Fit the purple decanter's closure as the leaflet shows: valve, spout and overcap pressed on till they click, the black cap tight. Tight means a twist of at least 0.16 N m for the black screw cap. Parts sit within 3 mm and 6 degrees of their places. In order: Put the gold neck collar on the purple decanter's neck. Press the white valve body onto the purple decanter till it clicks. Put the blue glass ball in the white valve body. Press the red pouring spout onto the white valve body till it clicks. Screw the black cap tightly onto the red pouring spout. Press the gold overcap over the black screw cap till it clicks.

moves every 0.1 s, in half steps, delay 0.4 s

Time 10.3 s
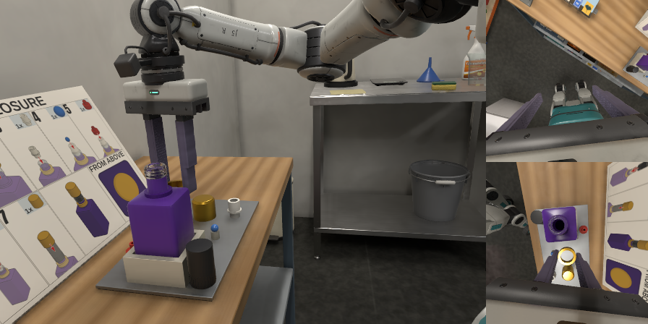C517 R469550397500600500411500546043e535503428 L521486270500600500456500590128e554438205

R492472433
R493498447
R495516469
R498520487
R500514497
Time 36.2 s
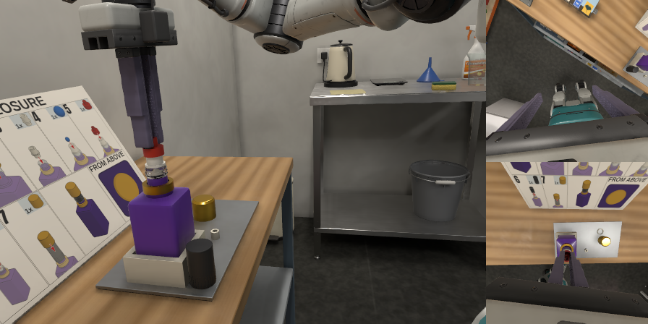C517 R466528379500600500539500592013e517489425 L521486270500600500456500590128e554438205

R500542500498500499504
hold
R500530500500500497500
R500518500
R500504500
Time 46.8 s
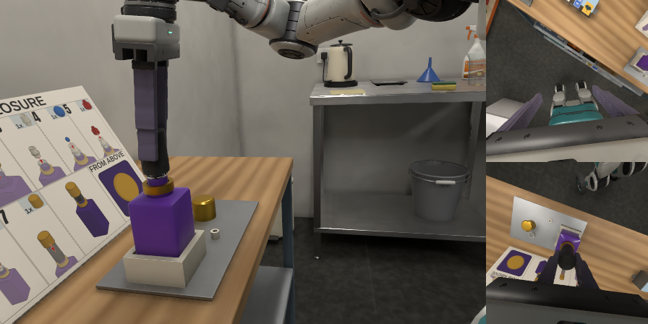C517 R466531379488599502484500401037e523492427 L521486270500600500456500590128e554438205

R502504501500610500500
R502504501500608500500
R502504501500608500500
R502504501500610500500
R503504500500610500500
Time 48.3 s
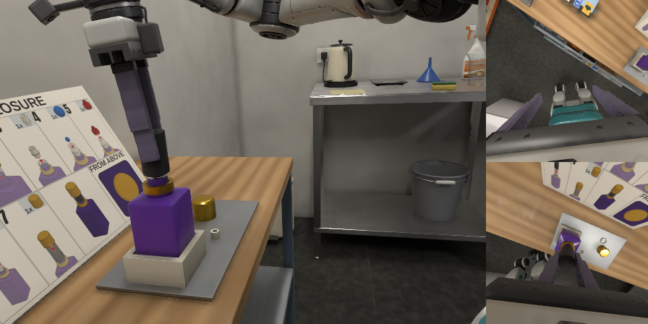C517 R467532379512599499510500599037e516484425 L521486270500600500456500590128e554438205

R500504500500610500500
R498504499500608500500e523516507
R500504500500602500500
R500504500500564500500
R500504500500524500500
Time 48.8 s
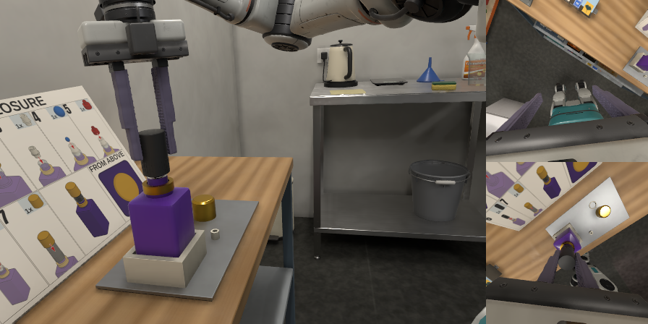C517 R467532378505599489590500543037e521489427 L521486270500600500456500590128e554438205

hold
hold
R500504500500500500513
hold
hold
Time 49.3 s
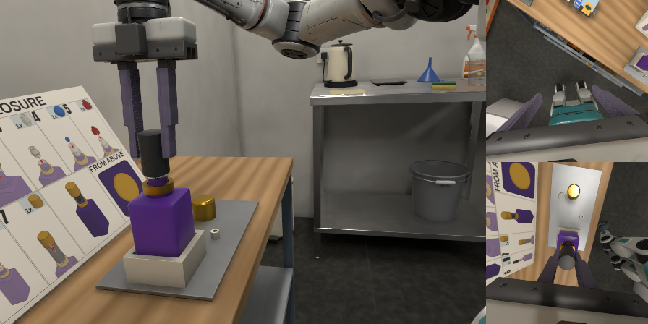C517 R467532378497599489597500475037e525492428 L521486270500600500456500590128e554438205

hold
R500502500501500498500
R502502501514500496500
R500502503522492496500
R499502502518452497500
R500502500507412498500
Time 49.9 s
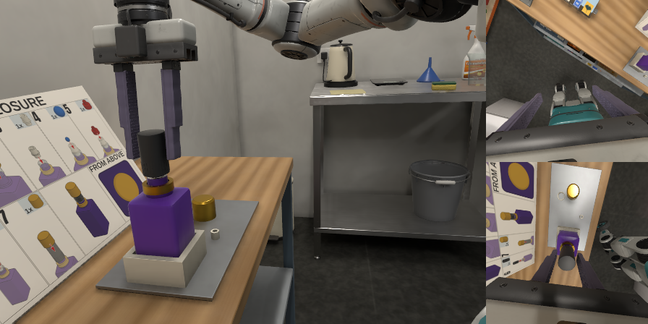C517 R467533378497599489597500474050e525492428 L521486270500600500456500590128e554438205

R500500500500394500500
R502500501499392502500
R500500500500390500500
R500500500500390500500e502496501
R500500500500390500500
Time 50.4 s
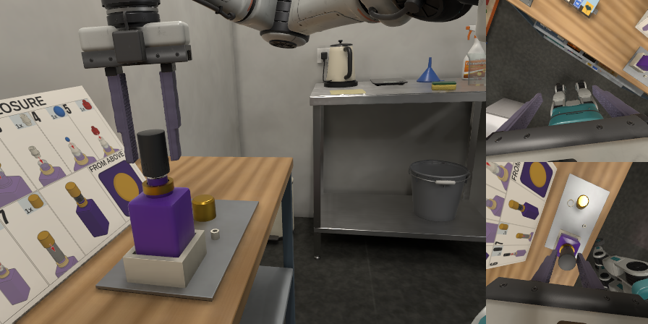C517 R467533379500600501600500509050e520487427 L521486270500600500456500590128e554438205

R500500500500390500500
R500498500500390500500
R500500500500392500500
R500500500500392500500
R500500500500390500500e503496503
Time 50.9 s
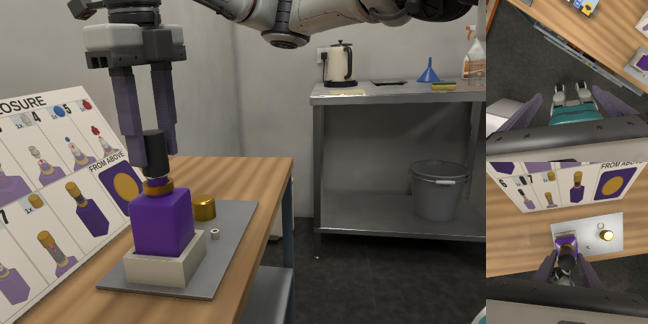C517 R467533379500600500543500590050e520488427 L521486270500600500456500590128e554438205

R500500500500390500500
R500500500500390500500
R500500500500390500500
R500500500500390500500
R500500500501390498500
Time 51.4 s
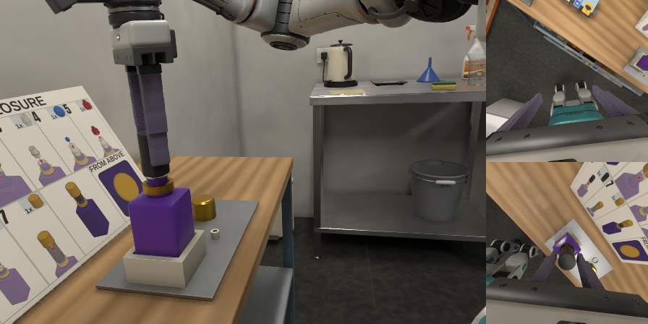C517 R467533379500600500444500583050e520488427 L521486270500600500456500590128e554438205

R500500500501390498500
R500500500500390500500e502494501
R500500500500392500500
R500500500500392500500
R500500500500390500500
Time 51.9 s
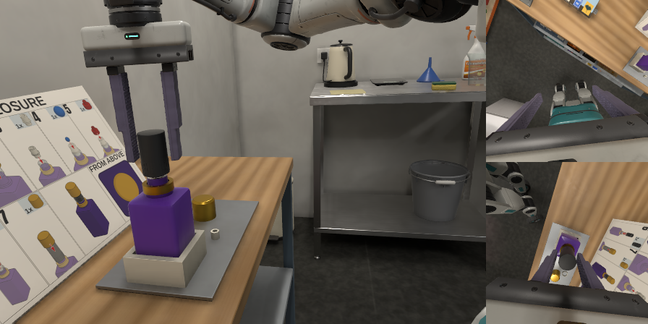C517 R467533379500600500400500493050e520488427 L521486270500600500456500590128e554438205

R500500500500390500500
R500500500501390498500
R500500500501390498500
R500500500500398500481
R500500500500436500500
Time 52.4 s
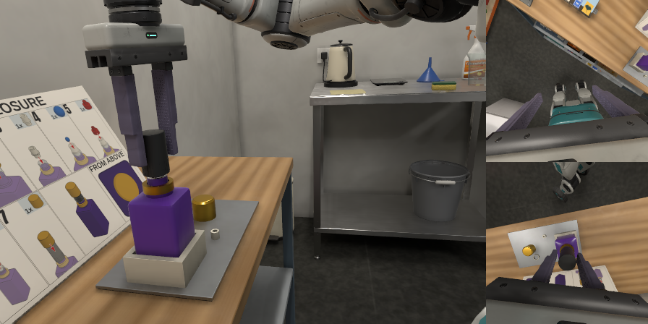C517 R467533379500600500455500411050e520488427 L521486270500600500456500590128e554438205

hold
R500500500
R500500500500500500500
hold
R500502500500508500500e502492501
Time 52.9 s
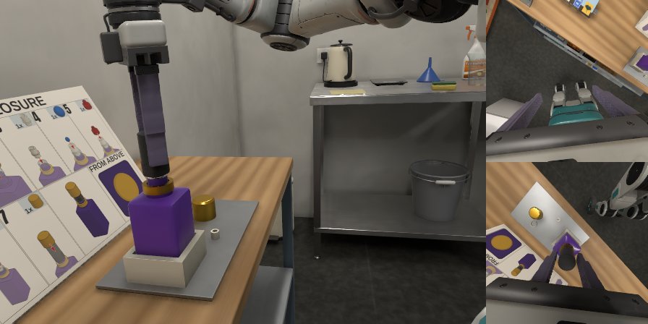C517 R467533379500600500542500409050e520488427 L521486270500600500456500590128e554438205

R500502500500546500500
R500502500500586500500
R500504500500604500500
R500504500500606500500
R500504500500608500500
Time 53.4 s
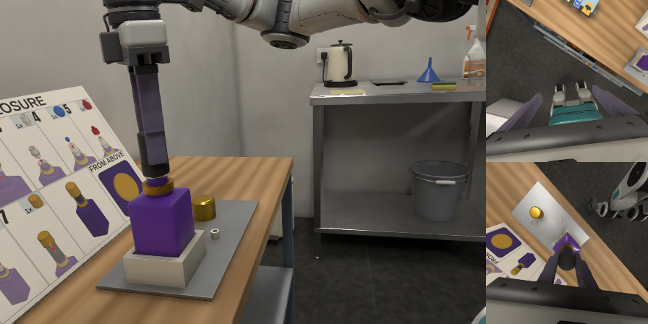C517 R467533379500600500537500407037e520488427 L521486270500600500456500590128e554438205

R500504500500608500500
R500504500500608500500
R500504500500608500500e503496503
R500504503500608500500
R500504503500606500500
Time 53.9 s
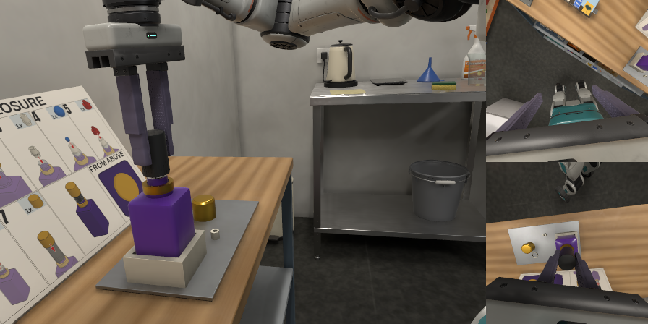C517 R467533379500600500443500418037e520488427 L521486270500600500456500590128e554438205

R502504501500606500500
R502504501500608500500
R502504501500608500500
R502504501500608500500
R502504501500608500500e500492500
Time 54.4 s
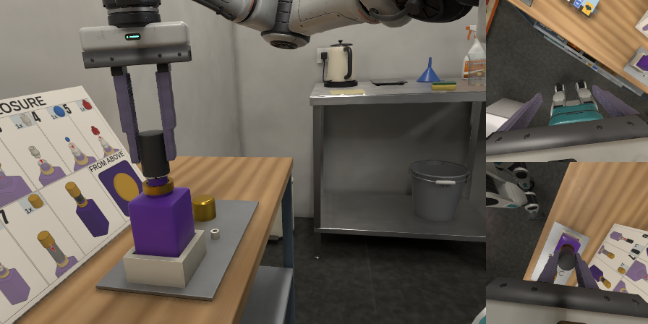C517 R467533379500600500400500504037e520488427 L521486270500600500456500590128e554438205

R502504501500608500500
R502504501500608500500
R502504501500608500500
R502504501500608500500
R502504501500606500500
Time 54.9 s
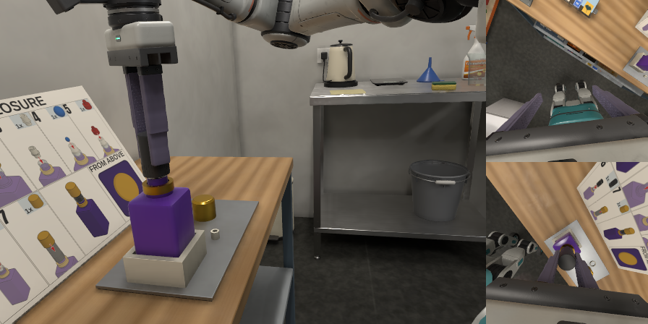C517 R467533379500600500452500588037e520488427 L521486270500600500456500590128e554438205

R502504501500606500500
R502504501500608500500
R500504500500608500500
R500504500500608500500e502494501
R500504500500608500500
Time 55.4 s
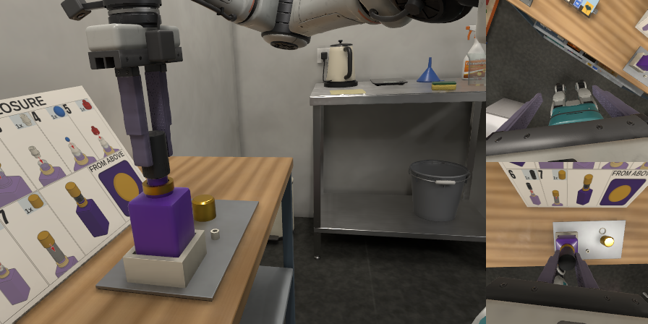C517 R467533379500600500549500587037e520488427 L521486270500600500456500590128e554438206

R501504498500608500500
R500504500500606500500
R500504500500600500500
R500504500500562500500
R500502500500522500500
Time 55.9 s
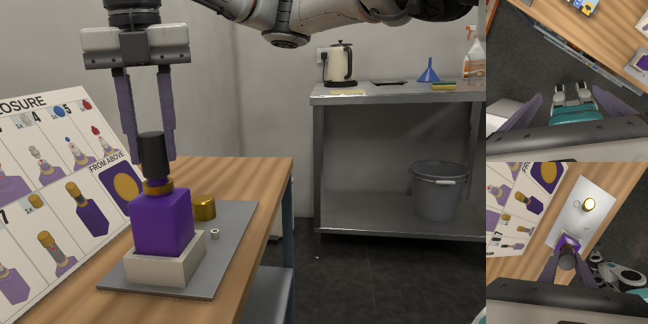C517 R467534379500600500600500493037e520488427 L521486270500600500456500590128e554438205

hold
hold
R500502500500500500514
hold
hold
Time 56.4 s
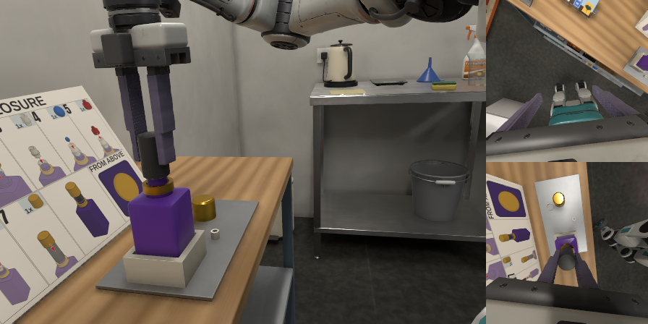C517 R467534379500600500585500448037e520488427 L521486270500600500456500590128e554438205

hold
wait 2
R500500500500492500500
R500500500500454500500
R500500500500414500500
R500500500500396500500e502496501
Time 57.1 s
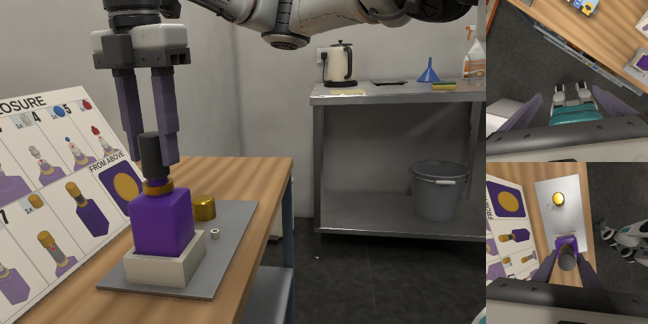C517 R467534379500600500585500448051e520488427 L521486270500600500456500590128e554438205

R500500500500394500500
R500500500500394500500
R500500500500392500500
R500500500500392500500
R500500500500394500500
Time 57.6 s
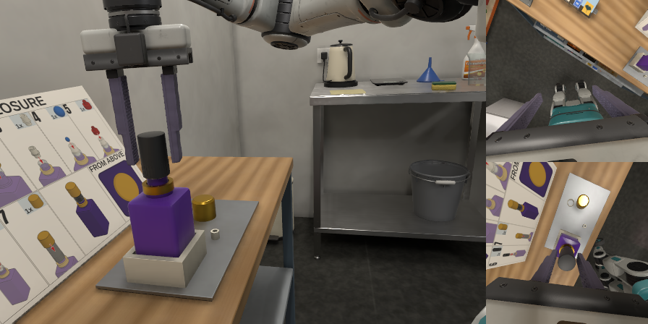C517 R467534379500600500600500509051e520488427 L521486270500600500456500590128e554438205

R500500500500394500500e502496501
R500500500500392500500
R500500500500392500500
R500500500500394500500
R500500500500394500500
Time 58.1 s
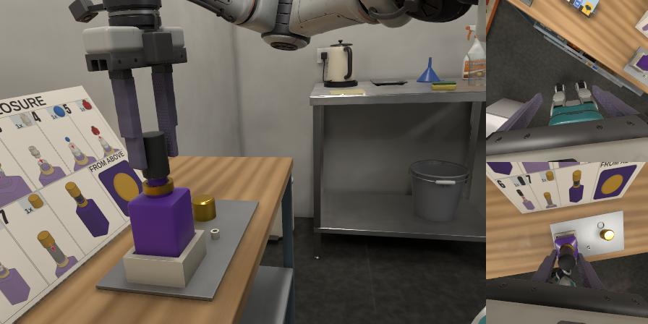C517 R467534379500600500545500589051e520488427 L521486270500600500456500590128e554438205

R500500500500392500500
R500500500500392500500e502496501
R500500500500394500500
R500500500500394500500
R500500500500392500500
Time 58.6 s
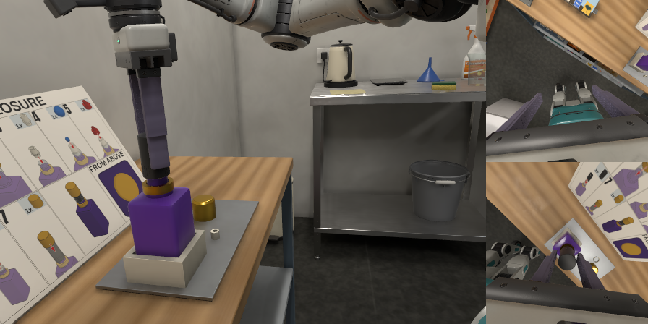C517 R467534379500600500448500585051e520488427 L521486270500600500456500590128e554438205

R500500500500392500500
R500500500501394498500
R500500500501394498500
R500500500500392500500e502494501
R500500500500392500500
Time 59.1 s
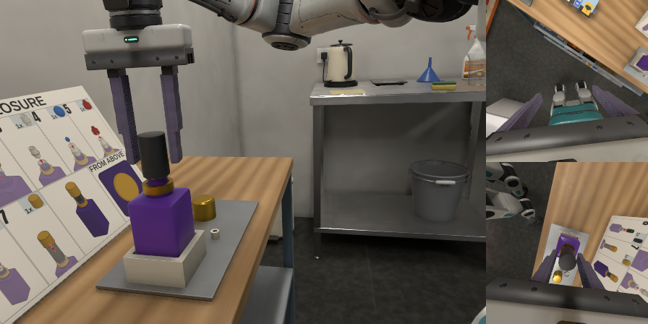C517 R467534379500600500401500490051e521488427 L521486270500600500456500590128e554438205

R500500500500392500500
R500500500500394500500
R500500500500402500481
R500500500501438498500
R499500502501478498500
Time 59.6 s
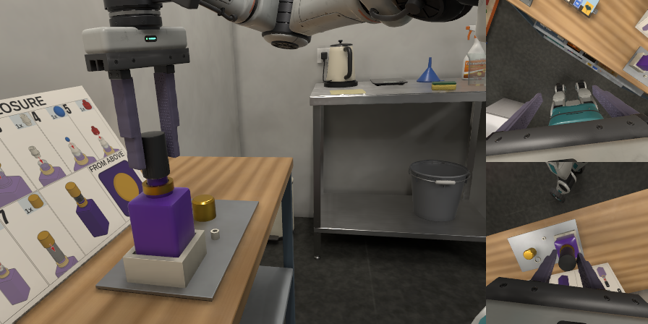C517 R467534379500600500447500415051e521488427 L521486270500600500456500590128e554438205

hold
R500500500
hold
R500500500499508502500
R500502500499544502500
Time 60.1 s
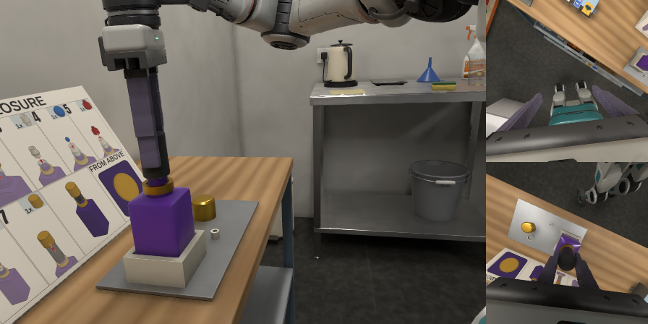C517 R467534379500600500503500400037e520488427 L521486270500600500456500590128e554438205

R500502500500584500500
R500504500500602500500
R500502500499606502500e506500502
R500502500499606502500 Le496506499
R500504500500606500500
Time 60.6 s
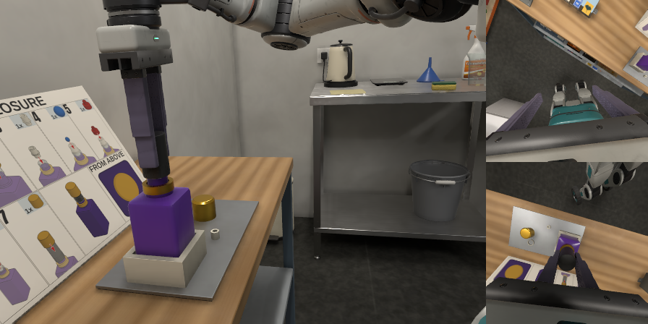C517 R467534379500600500480500402037e520488427 L521486270500600500456500590128e554438205

R500504500500606500500
R500502500502606501500
R502502501502606501500e502494501
R502504501502606501500
R502502501500606500500
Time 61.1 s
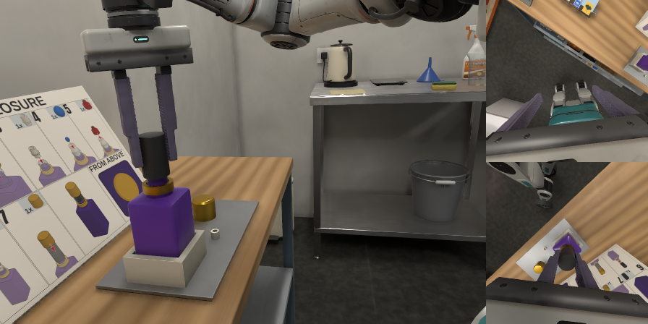C517 R467534379501600500404501474037e520488427 L521486270500600500456500590128e553438205

R500502503500606500500
R500504500500606500500
R500502500502606501500
R502502501502604501500
R502504501500606500500
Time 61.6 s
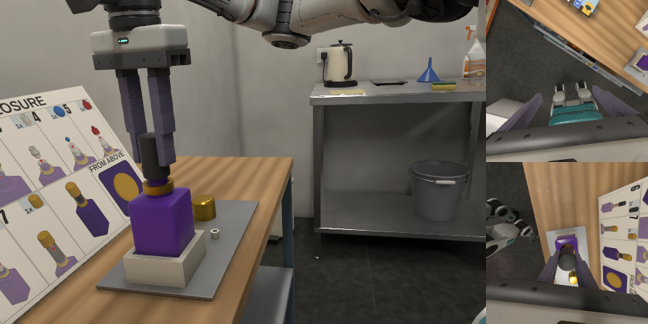C517 R467534379500600500420500560037e521488427 L521486270500600500456500590128e553439205

R502504501501606498500e502496501
R502504501501606498500
R502504501501606498500
R502504501501606498500
R502504501501606498500
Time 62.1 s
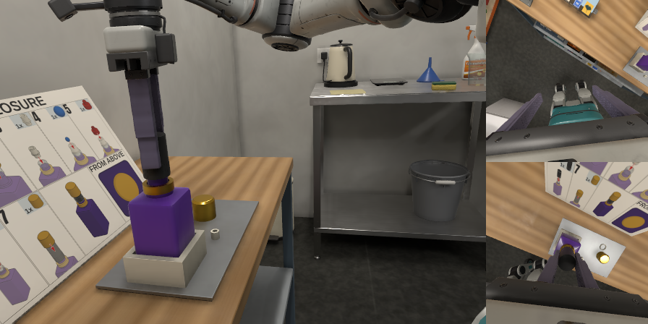C517 R467534379500600500507500600037e521489427 L521486270500600500456500590128e553439205

R502502501501606498500e499492502
R502502501501606498500
R502502501501606498500
R500502500500606500500
R502504501500600500500
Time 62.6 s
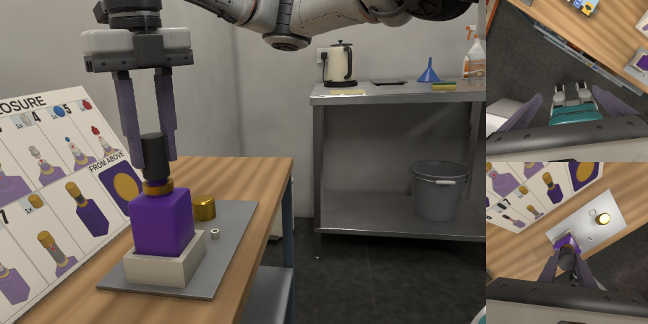C517 R467534379500600500588500548037e521489427 L521486270500600500456500590128e553438205

R502504501500566500500
hold
hold
R502502501
R502502501498504499513
